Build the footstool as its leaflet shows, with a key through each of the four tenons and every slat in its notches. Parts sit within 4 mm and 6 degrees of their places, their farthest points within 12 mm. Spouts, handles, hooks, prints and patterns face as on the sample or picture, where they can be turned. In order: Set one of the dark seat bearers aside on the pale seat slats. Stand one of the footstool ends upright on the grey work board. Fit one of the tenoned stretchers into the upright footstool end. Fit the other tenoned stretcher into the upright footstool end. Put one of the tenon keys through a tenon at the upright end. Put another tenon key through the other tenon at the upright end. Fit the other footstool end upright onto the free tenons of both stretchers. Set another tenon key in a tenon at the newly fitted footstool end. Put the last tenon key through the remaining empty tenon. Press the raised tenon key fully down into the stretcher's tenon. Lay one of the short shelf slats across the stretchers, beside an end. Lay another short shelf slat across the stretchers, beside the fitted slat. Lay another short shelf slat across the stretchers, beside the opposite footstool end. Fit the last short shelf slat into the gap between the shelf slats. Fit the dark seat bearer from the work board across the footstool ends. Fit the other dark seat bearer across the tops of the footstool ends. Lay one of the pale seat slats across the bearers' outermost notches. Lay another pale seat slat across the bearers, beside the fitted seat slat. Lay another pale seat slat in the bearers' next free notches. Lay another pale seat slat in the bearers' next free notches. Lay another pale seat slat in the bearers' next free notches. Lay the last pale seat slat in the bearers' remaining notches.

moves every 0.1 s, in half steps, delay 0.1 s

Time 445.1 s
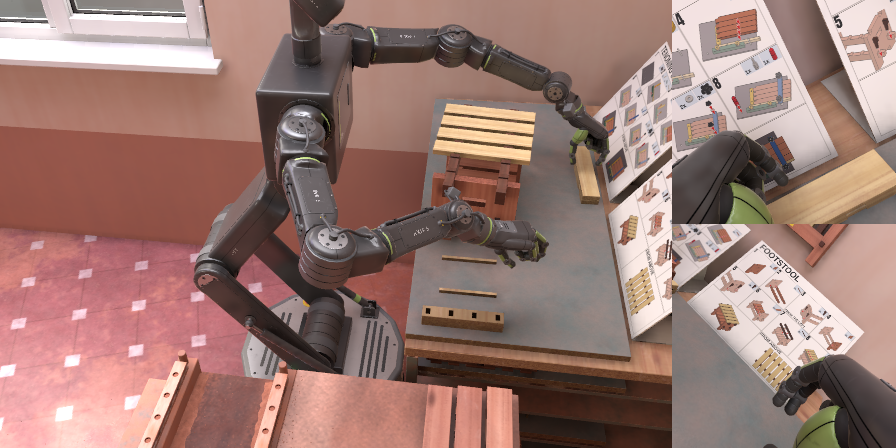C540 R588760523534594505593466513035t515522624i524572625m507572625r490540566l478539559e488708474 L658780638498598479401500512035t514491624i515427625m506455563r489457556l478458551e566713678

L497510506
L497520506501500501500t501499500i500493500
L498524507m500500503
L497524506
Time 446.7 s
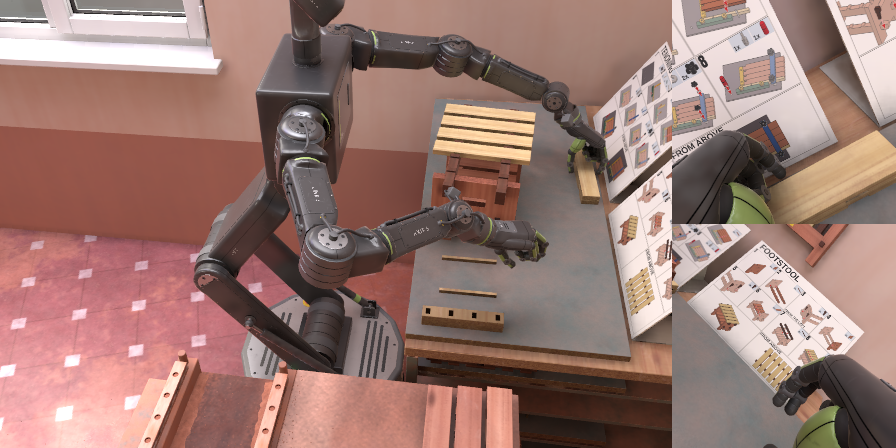C540 R588760523534594505593466513035t515522624i524572625m507572625r490540566l478539559e488708474 L658788639497598480401500512037t515489624i515417625m506457574r490460566l479461560e566719674

hold
hold
Lt500495500i500505500
hold
Lt500495500i500505500
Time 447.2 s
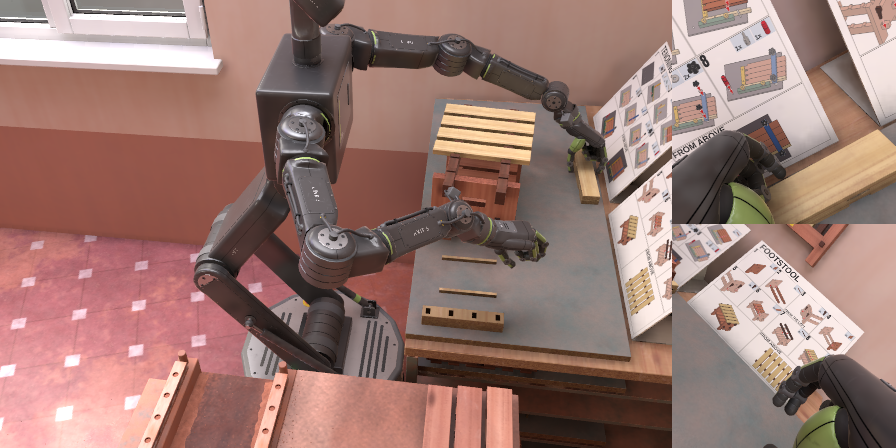C540 R588760523534594505593466513035t515522624i524572625m507572625r490540566l478539559e488708474 L658788640497598480401500512036t515488624i515418625m506457574r490460566l479461560e566718675

Lt500496500i500505500
Lt500497500i500505500
Lt500496500i500505500
Lt500496500i500499500
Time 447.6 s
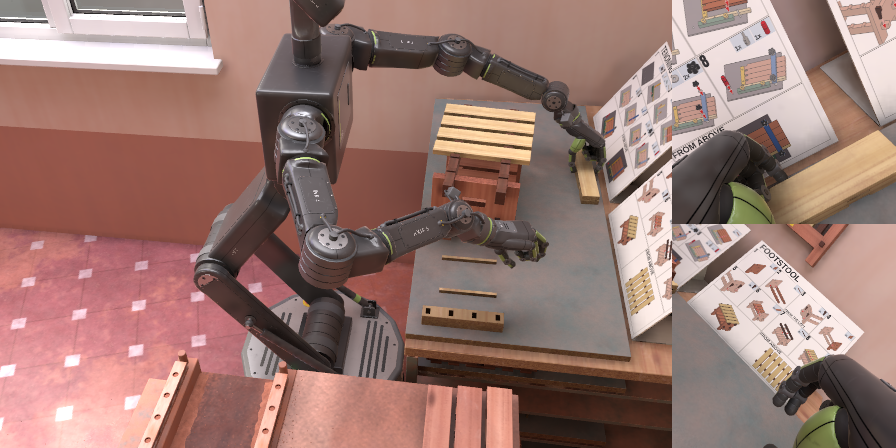C540 R588760523534594505593466513035t515522624i524572625m507572625r490540566l478539559e488708474 L658788639497598480401500512027t515483624i515425625m506457574r490460566l479461560e566718675

Lt500498500i500503500
Lt500494499i501508499m500500498r500499498l500500498
Lt501489498i502514497m500500497r500500497
Lt501488498m500500497r500500497l501500497
L497492500t500487498i501514498m500500497r500500497
L496482501t501486498i501513498m500500497r500500497l501500498
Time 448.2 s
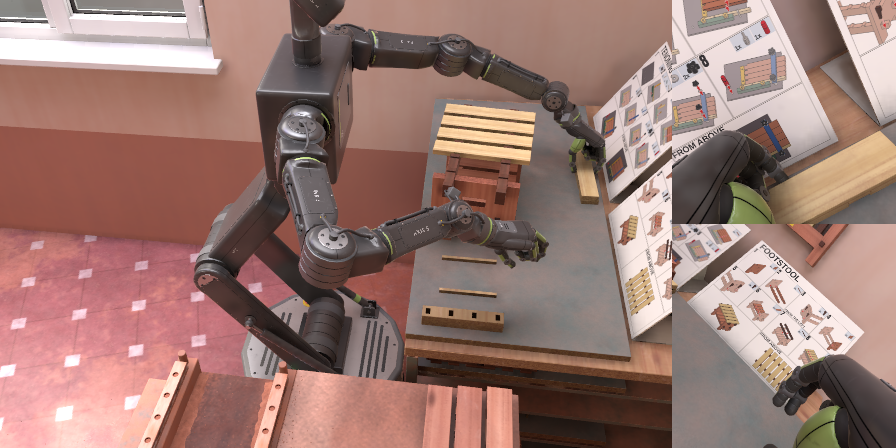C540 R589760523534594505593466513035t515522624i524572625m507572625r490540566l478539559e488708474 L658788639497598480401500512024t515481624i516427625m506456571r490460563l479461557e566718675

L497472503m500500497r500500497l500500498
L494458500500502500500m500500497r500500497l500500498
L487442495500506500500
L476428490499512499500m500500497r499499497l500499498
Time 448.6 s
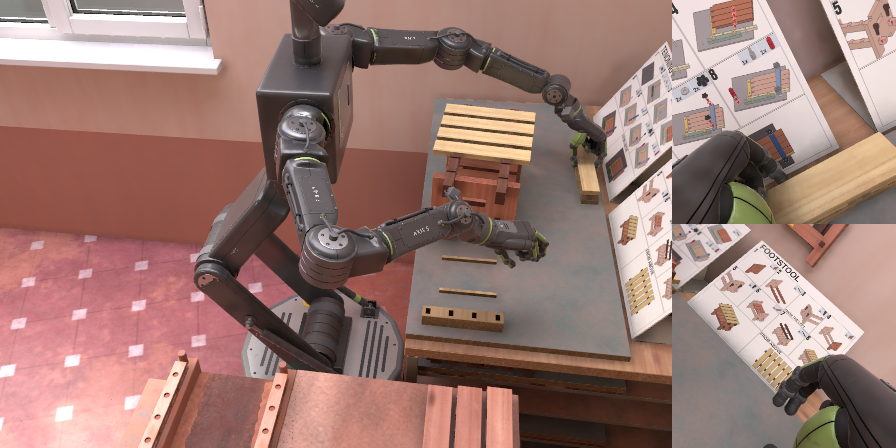C540 R589760523534594505593466513035t515522624i524572625m507572625r490540566l478539559e488708474 L658781639497598481401500514024t515481624i515427626m507456567r491460559l479461554e566715677

L464420482500518500500e492448541
L455412476500524500500m500500497l500499498e492446538
L451408472499528501500e489454532
L447408471499530501500m500499498r500499499l500499499e487458529
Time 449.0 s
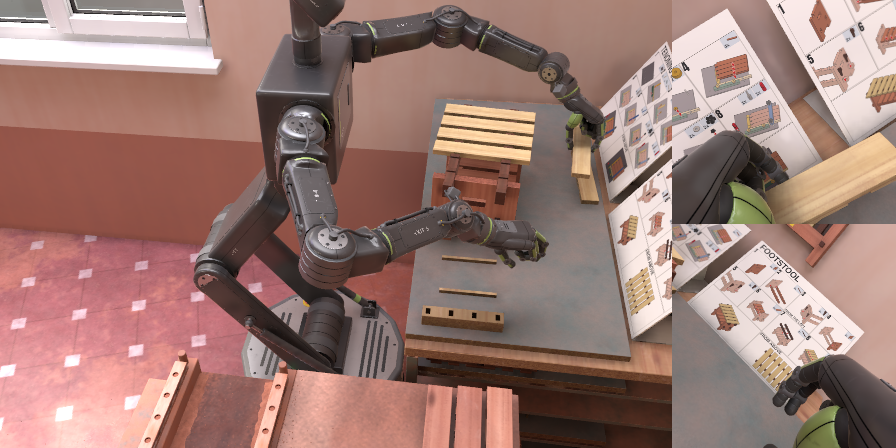C540 R588760523534594505593466513035t515522624i524572625m507572625r490540566l478539559e488709474 L650764635495598481404500528024t515481625i515427625m507456564r490459557l479459552e565704687

L445408469500532500500
L447408471500532500500
L448406469499532501500r500498499
L447414468500532503500
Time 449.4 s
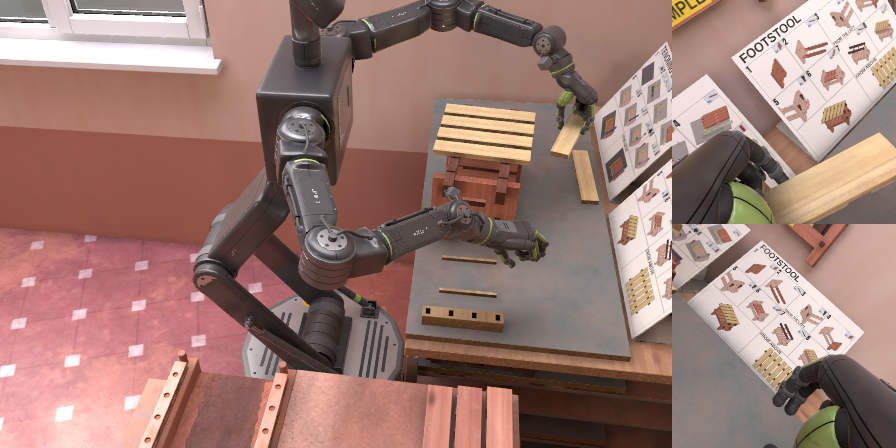C540 R588760523534594505593466513035t515522624i524572625m507572625r490540566l478539559e488709474 L639744628491598483413500549025t515481625i515427626m507455563r490458556l478458551e562695693

L445428469501532501500e497474500
L443446466500532500500e497478500
L440464466499534501500e499488499
L439480465499536501500
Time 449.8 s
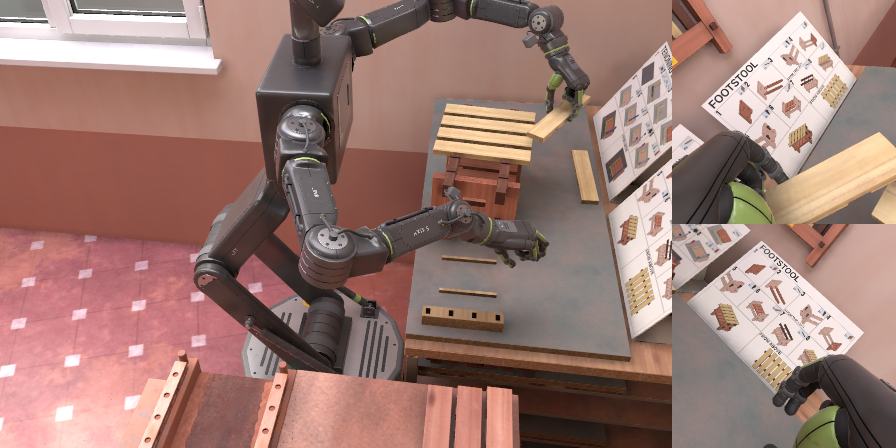C540 R589760523534594505593466513035t515522624i524572625m507572625r490540566l478539559e488709474 L627731620486598486428500569025t515481625i515427626m507455563r490457556l478458551e560689694

L437486463499536501500
L436492462500536500500
L436494462500538500500
L437496463499538501500
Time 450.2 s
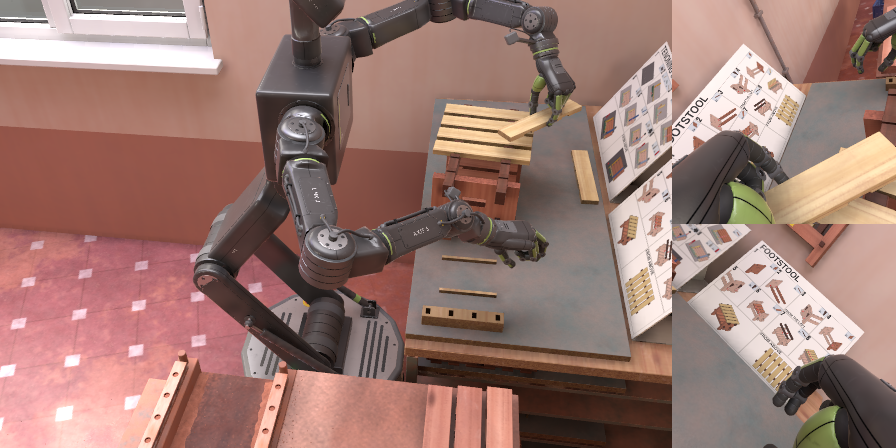C540 R588760523534594505593466513035t515522624i524572625m507572625r490540566l478539559e488709474 L613728612483598490449499586025t515481625i515427626m507455563r490457556l478458551e560690694

L436498465499536501500
L436500465500536500500e509500480
L437500463500536500500
L437502463499536501500
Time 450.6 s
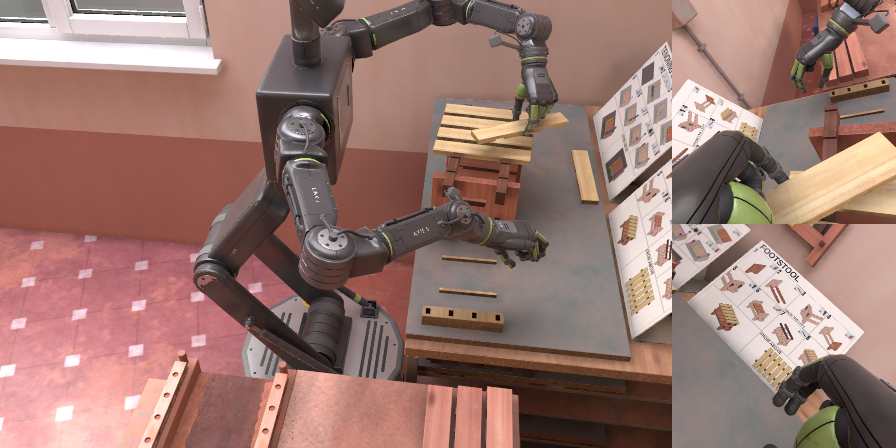C540 R589760523534594505593466513035t515522624i524572625m507572625r490540566l478539559e488709474 L600729604481598496475499597025t515481625i515427626m507455563r490457556l478458551e562691691

L434508463500536503500
L436512465500536500500
L436518465500536500500
L440522466499534501500e512512466
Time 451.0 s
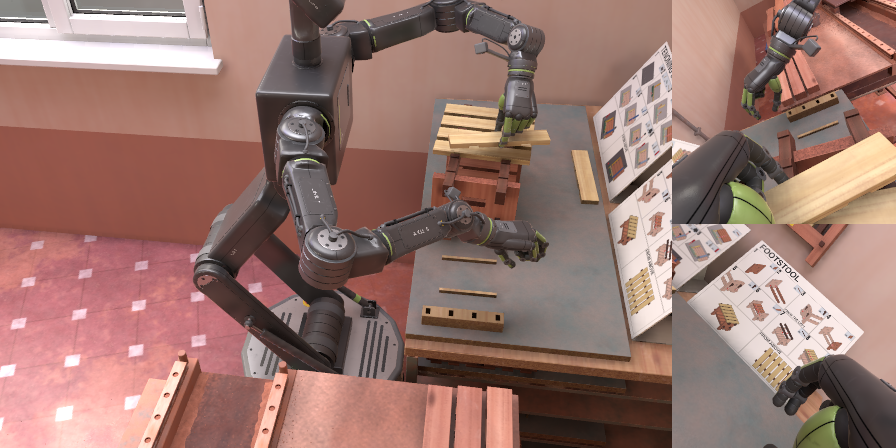C540 R588760523534594505593466513035t515522624i524572625m507572625r490540566l478539559e488709474 L586731595480598501503499600025t515481625i515427626m507455563r490457556l478458551e564693685

L447528471499530501500
L459526478500524500500
L473520487500516500500
L485512495
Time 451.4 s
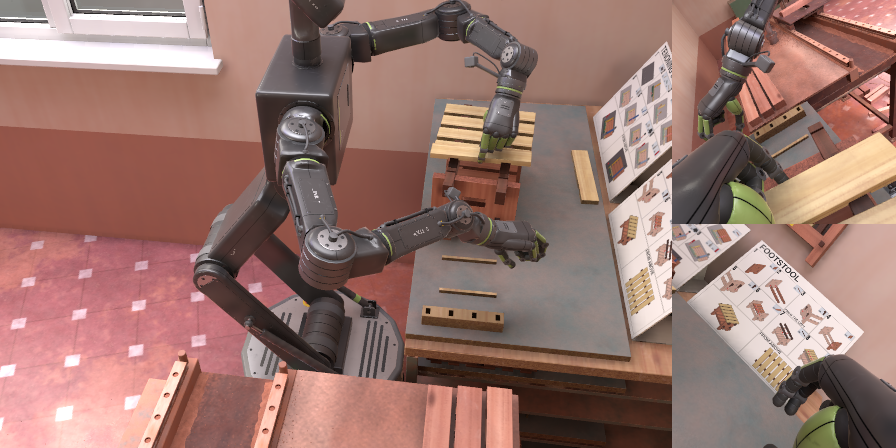C540 R588760523534594505593466513035t515522624i524572625m507572625r490540566l478539559e488709474 L576737589480598506523499597025t515481625i515427626m507455563r490457556l478458551e567696679

hold
L497498503500500500500
L499498501
hold
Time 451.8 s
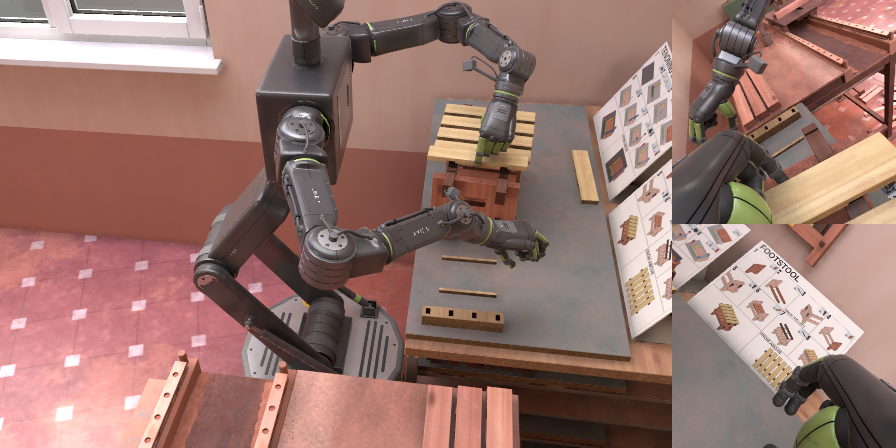C540 R588760523534594505593466513035t515522624i524572625m507572625r490540566l478539559e488709474 L575739588480598506525499597025t515481625i515427626m507455563r490457556l478458551e567697678

hold
hold
L500498503
hold
hold
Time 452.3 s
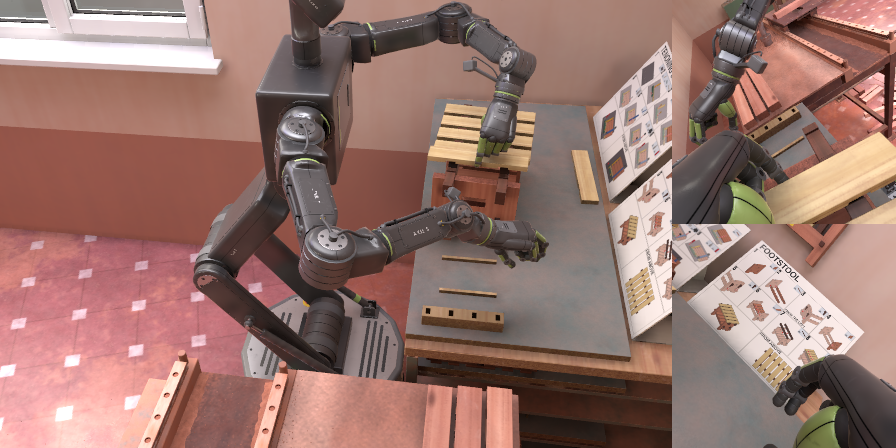C540 R588760523534594505593466513035t515522624i524572625m507572625r490540566l478539559e488709474 L575739588480598506525499597025t515481625i515427626m507455563r490457556l478458551e567697678

hold
L499500501
L500504500
L501508499
L501510499
L501510499497500500500
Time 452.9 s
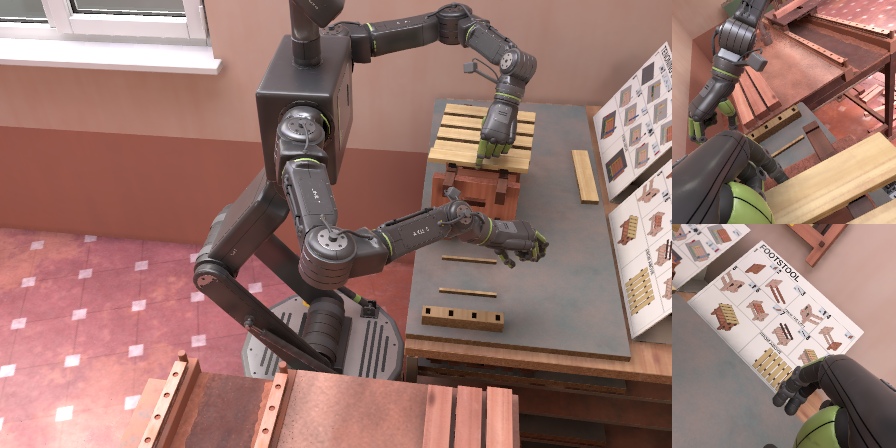C540 R588760523534594505593466513035t515522624i524572625m507572625r490540566l478539559e488709474 L576740588480598506525499597025t515481625i515427626m507455563r490457556l478458551e567698677

L500510500
L500510503
L497508503
L497506503
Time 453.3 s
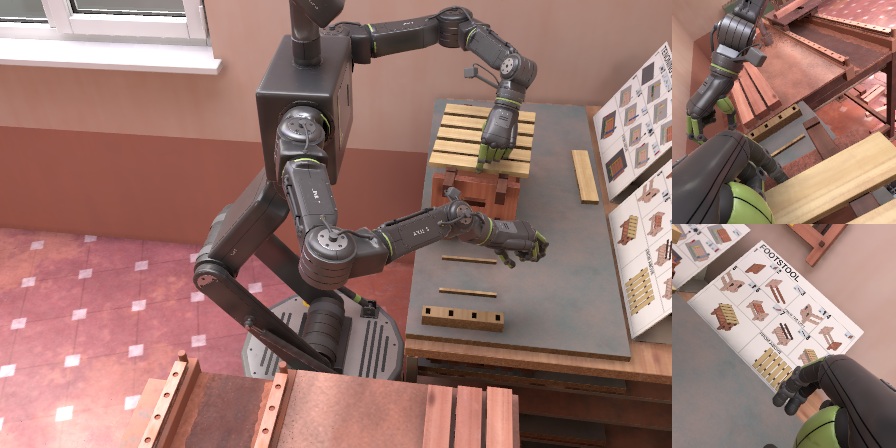C540 R588760523534594505593466513035t515522624i524572625m507572625r490540566l478539559e488709474 L576743587480598505525500597025t515481625i515427626m507455563r490457556l478458551e567700677

L498504504
hold
hold
Lt500501500i499494500l501500500
Lt500501500i498494500
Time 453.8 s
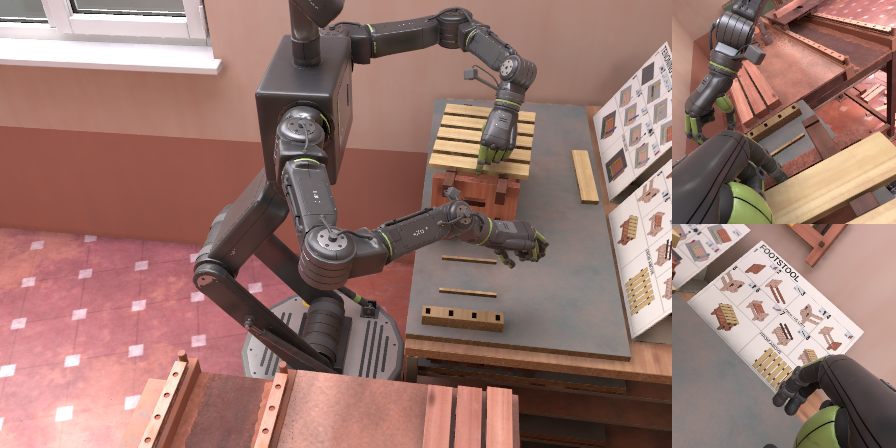C540 R588760523534594505593466513035t515522624i524572625m507572625r490540566l478539559e488709474 L576743587480598505525500597024t515481625i515427626m507455563r490457556l478458551e567700677

Lt500501500i498494500
Lt500501500i499494500
Li500495500
Lt500501500
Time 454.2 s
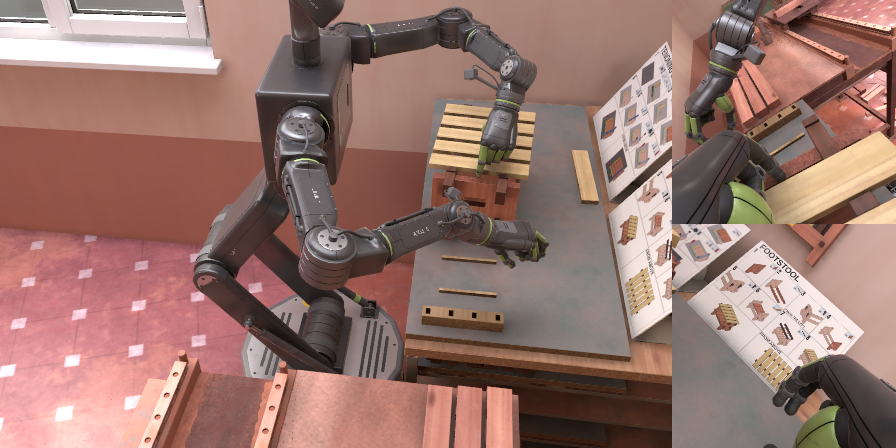C540 R588760523534594505593466513035t515522624i524572625m507572625r490540566l478539559e488709474 L576743587480598505525500597028t515480624i513420626m507455563r490457556l479458551e567700677

Lt500501500
Lt500501500
Lt500501500
Lt499500500
Lt499500500
Lt500501500
Lt500501500
L497502503t500501500
L494500503t500501500
L489498505t500500501
L484494507t501500500
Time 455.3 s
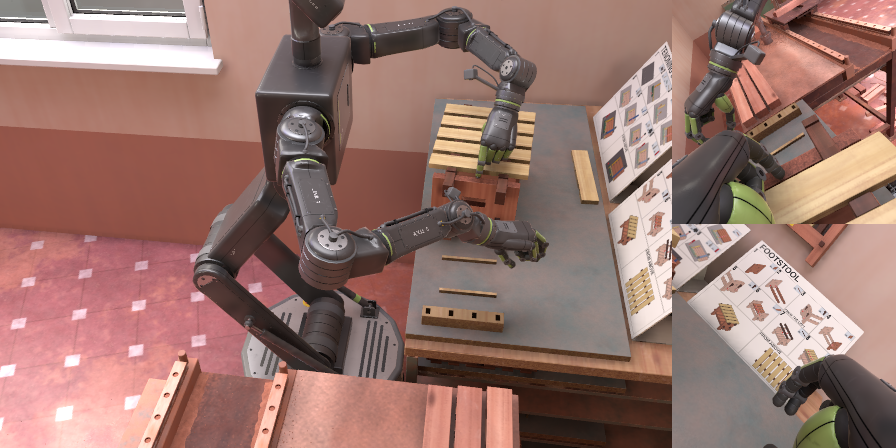C540 R588760523534594505593466513035t515522624i524572625m507572625r490540566l478539559e488709474 L576743587480598505525500597030t515481624i513417626m507455563r490457556l479458551e567700677

L481484507
L480474508e497482508
L488464514499496499500t502499500
L502458520499490499500i502500500
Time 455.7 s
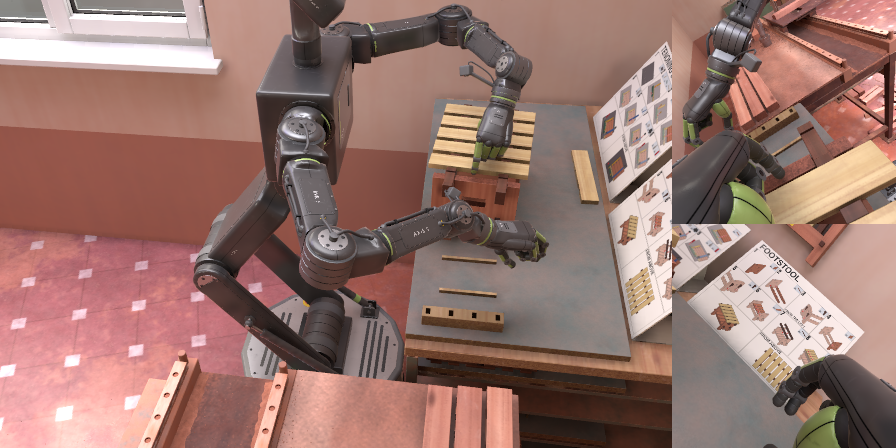C540 R589760523534594505593466513035t515522624i524572625m507572625r490540566l478539559e488709474 L573741588480598505525500597030t515481624i513417626m507455563r490457556l479458551e567698679

L519460532500480500500i502499500
L533468543500472500500i502499500
L541478552500468500500i502499500
L544486555500466500500i502500500e478488552
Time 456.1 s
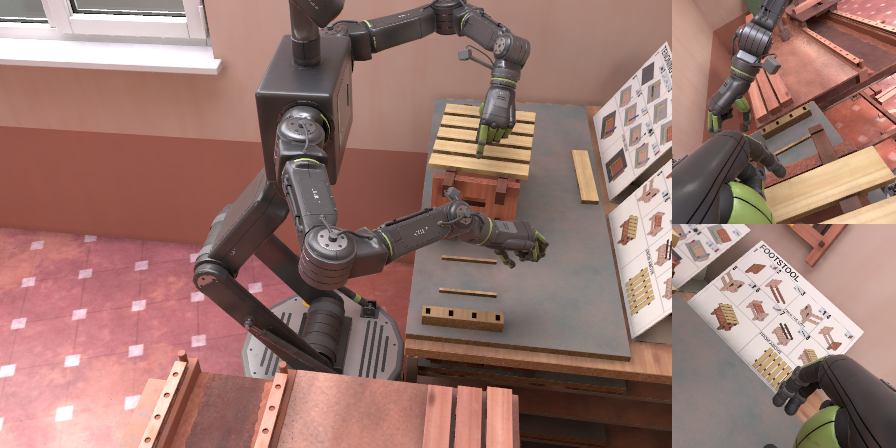C540 R588760523534594505593466513035t515522624i524572625m507572625r490540566l478539559e488709474 L577733594480598502511500599030t515481624i515416626m507455563r490457556l479458551e564694686

L547492555500464500500i502500500e476490550
L548492556500462500500i502500500e478490543
L548492556500462500500i502500500
L545494556500464500500i502500500
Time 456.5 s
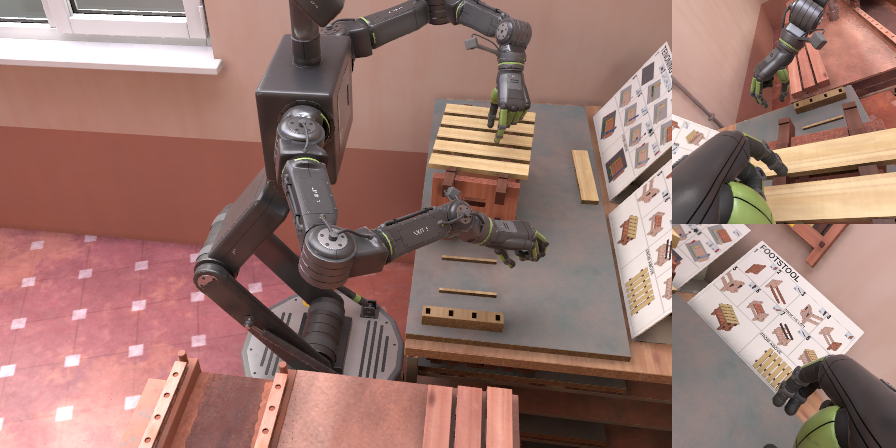C540 R588760523534594505593466513035t515522624i524572625m507572625r490540566l478539559e488709474 L587731606480598496484500599030t515481624i518416626m507455563r490457556l479458551e559692697

L545494556500464500500i502500500
L547494555501464499500
L547496555501464499500
L547498555500462500500
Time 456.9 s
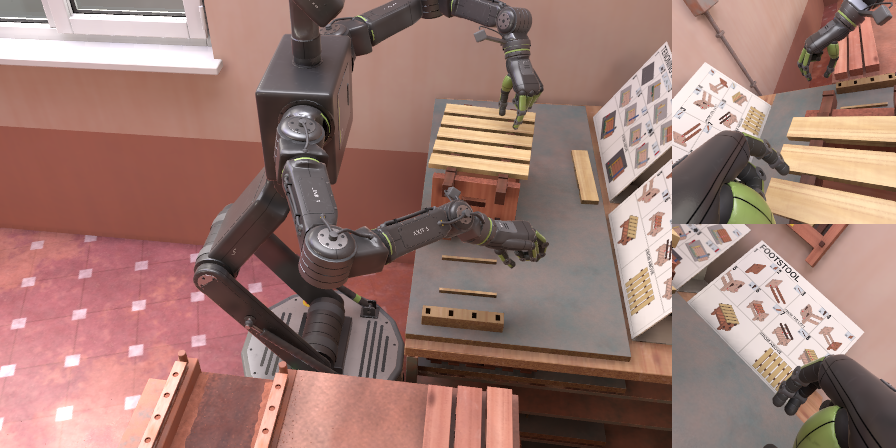C540 R588760523534594505593466513035t515522624i524572625m507572625r490540566l478539559e488709474 L598730618482598491458500591030t515481624i521416626m507455563r490457556l479458551e554692705

L545502556500462500500e481496524
L545504556501464499500e483492519
L547506555501464499500
L547510555499464499500
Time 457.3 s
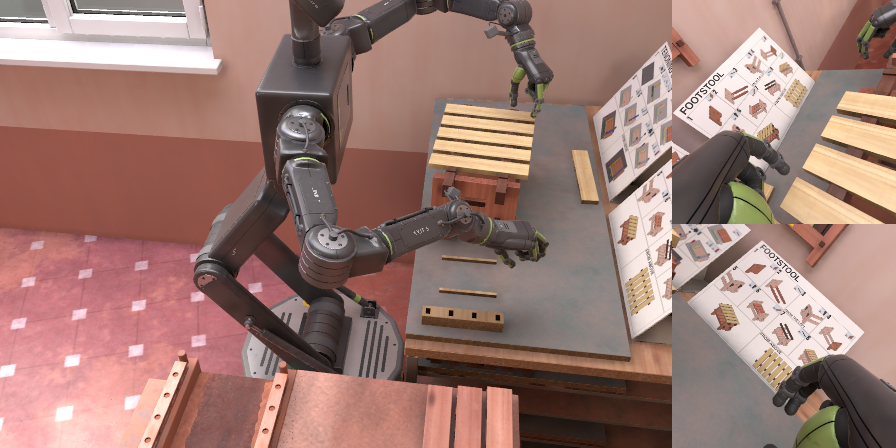C540 R589760523534594505593466513035t515522624i524572625m507572625r490540566l478539559e488709474 L608730630485598487434500575030t515481624i521416626m507455563r490457556l479458551e550691710

L546520553499464499500
L546528553500462500500
L546542553501464499500
L544556552501464499500
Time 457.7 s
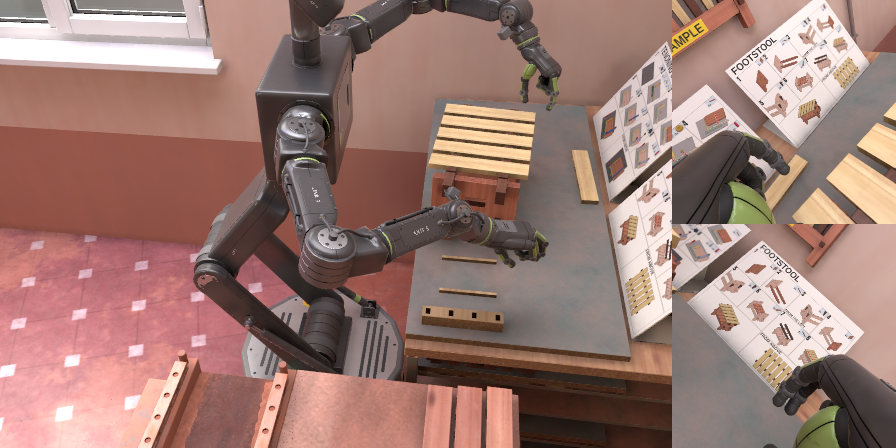C540 R588760523534594505593466513035t515522624i524572625m507572625r490540566l478539559e488709474 L619735641489598482416500554030t515481624i521416626m507455563r490457556l479458551e548692714

L544570552500464500500e501516501
L544576552500464500500e506518497
L543580550500464500500e510524493
L543582550501466499500e512524489
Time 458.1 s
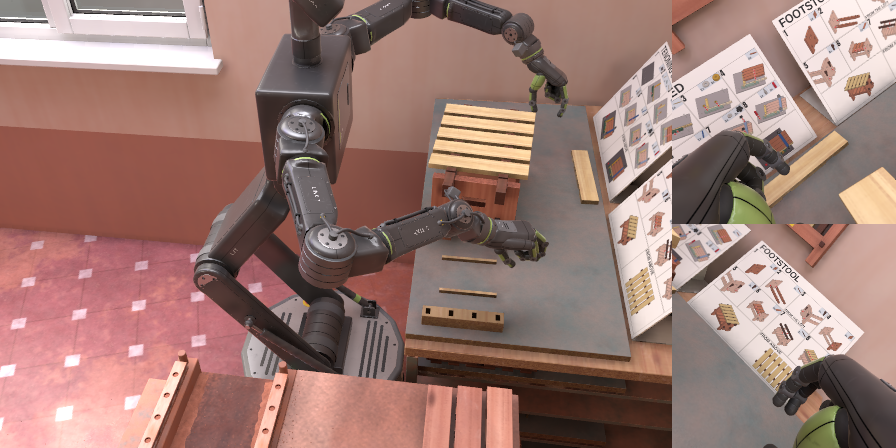C540 R588760523534594505593466513035t515522624i524572625m507572625r490540566l478539559e488708474 L630750653494598480404500529030t515481624i521416626m507455563r490457556l479458551e548696714

L543582550501466499500e517528483
L543580550499464499500e519530479
L540572545499468499500
L533564540501472499500
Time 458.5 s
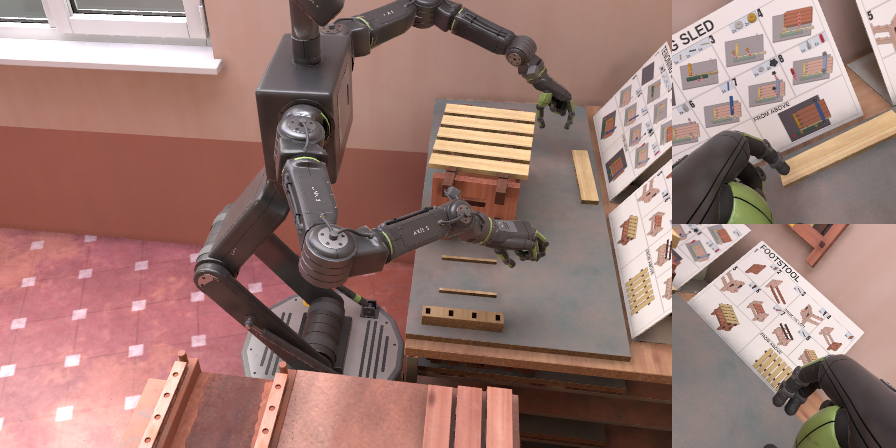C540 R589760523534594505593466513035t515522624i524572625m507572625r490540566l478539559e488709474 L640768664500598479400500503030t515481624i521416626m507455563r490457556l479458551e551702711

L525544529501480499500
L514528517500488500500
L505510509501494499500
hold
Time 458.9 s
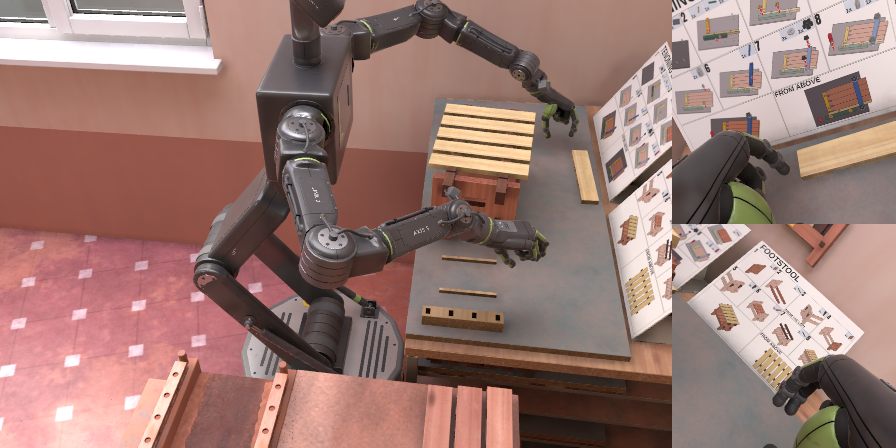C540 R589760523534594505593466513035t515522624i524572625m507572625r490540566l478539559e488709474 L646779671503598480401500487030t515481624i521416626m507455563r490457556l479458551e554707707

hold
L497496500500500500500
hold
B500502495
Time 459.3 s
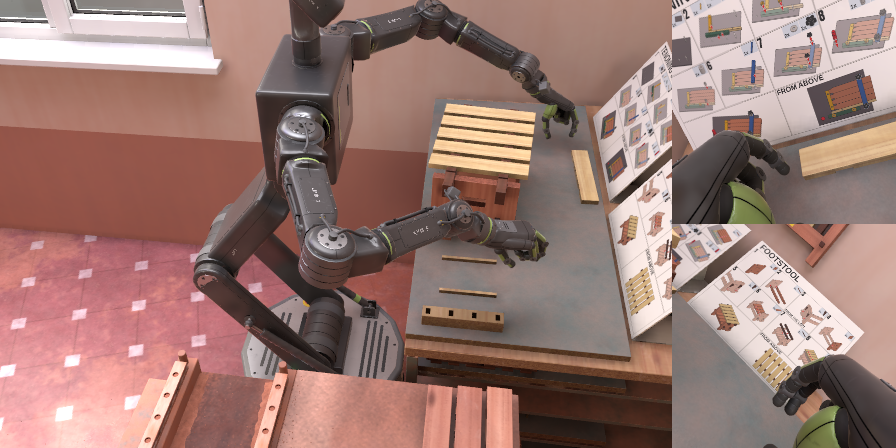C540 R588760523534594505593466513035t515522624i524572625m507572625r490540566l478539559e488709474 L646779671503598480401501486030t515481624i521416626m507455563r490457556l479458551e554707707

B499507482
B499514464
B499521450
L498500504 B499524442
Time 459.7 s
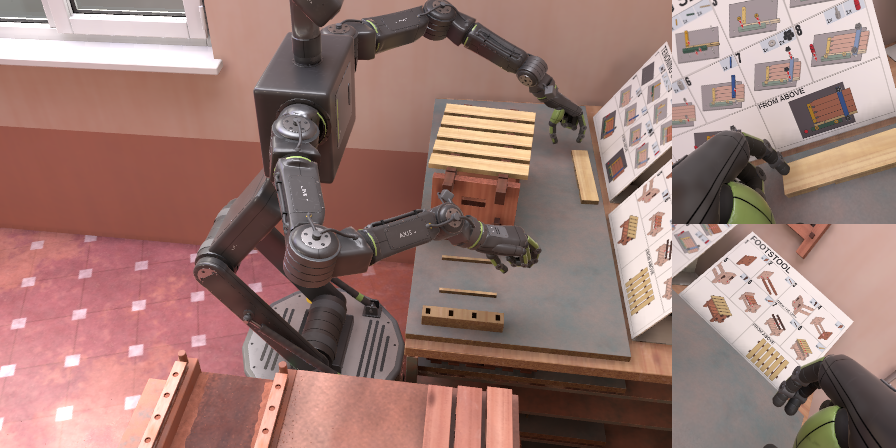C540 R582761518534594502594466506035t515522624i524572625m507572625r490540566l478539559e481709477 L650779661502598480400501494030t515481624i521416626m507455563r490457556l479458551e559707705

B498524441
B498521448
B499515462
B500508480
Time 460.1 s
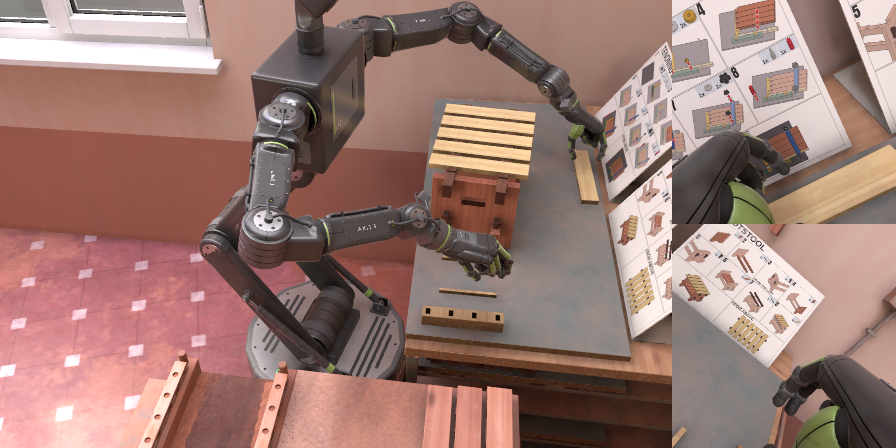C540 R567760512534594496594466491035t515522624i524572625m507572625r490540566l478539559e460709487 L658779642498598480401500511030t515481624i521416626m507455563r490457556l479458551e576707699

hold
hold
hold
hold
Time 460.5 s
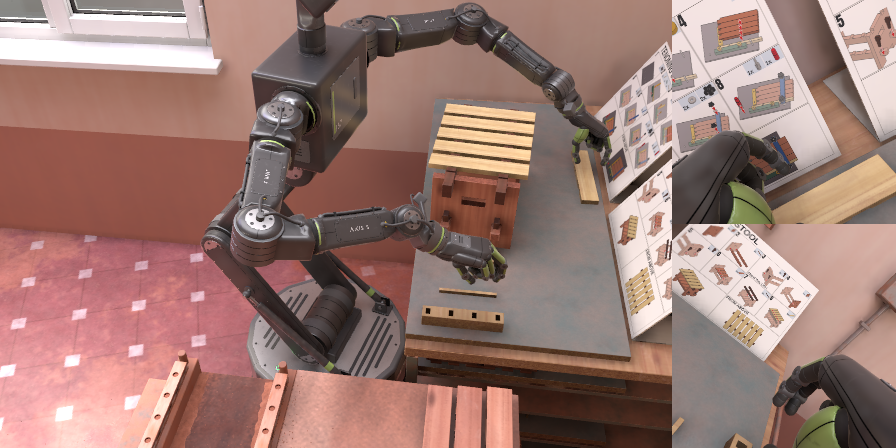C540 R566761510534594496593466488035t515522624i524572625m507572625r490540566l478539559e456709489 L659779638498598480401500513030t515481624i521416626m507455563r490457556l479458551e579707697

hold
hold
hold
hold
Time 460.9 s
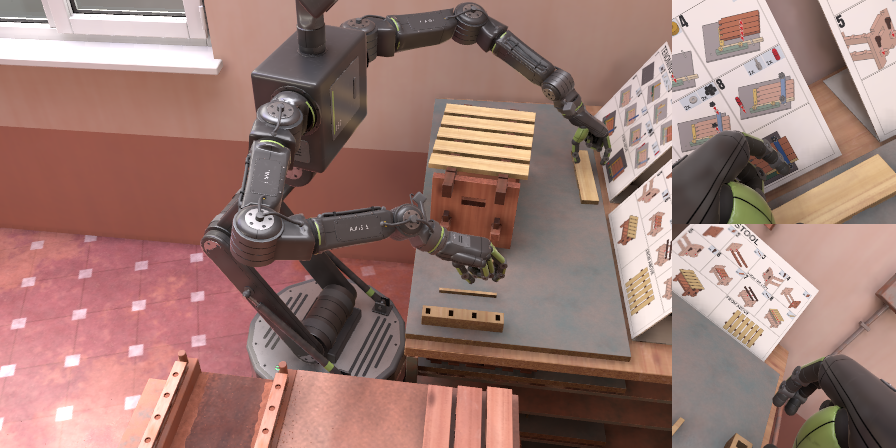C540 R566760511534594496593466489035t515522624i524572625m507572625r490540566l478539559e456709489 L659779639498598480401501512030t515481624i521416626m507455563r490457556l479458551e579707697

Lt500505500i499501500m500501503r500501502l501501502
L497508500t500509500i495501500m500501508r500502507l500502506
L497520503
L497534503i496501500m500500506l500501503
L496542501m500500505r500500502l500500502
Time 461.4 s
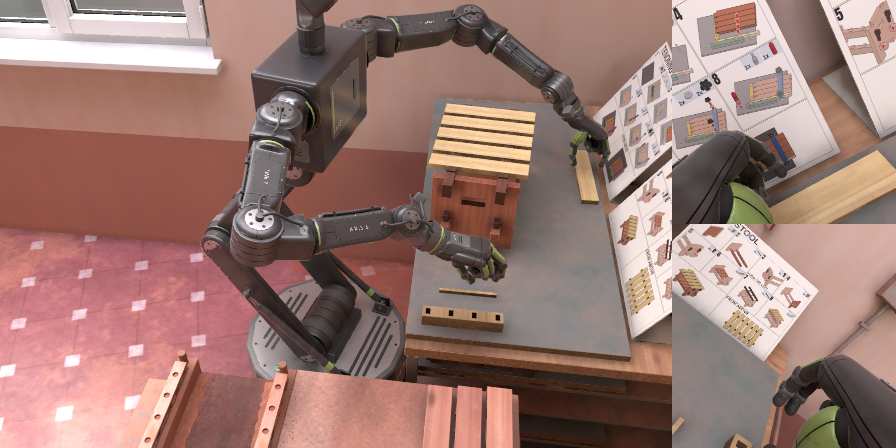C540 R565760511534594496593466489035t515522624i524572625m507572625r490540566l478539559e456709489 L659782639498598480401501513037t515489624i516417626m507457570r490459562l478460557e579708697

L497538500r500500502
L499528501r500500502l500500502
L497518500r500500502
L499508501
